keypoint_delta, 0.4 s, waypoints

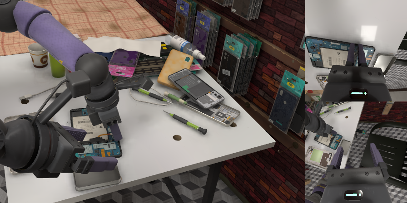R -65 368 380, 60 57 56, 68 1 -73, 68. L -46 529 601, 27 96 8, 30 -1 -96, 8. Camera 551, 4 59 81, 100 -7 0

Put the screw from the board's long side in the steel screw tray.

R500500500 L501504500500500496498500504
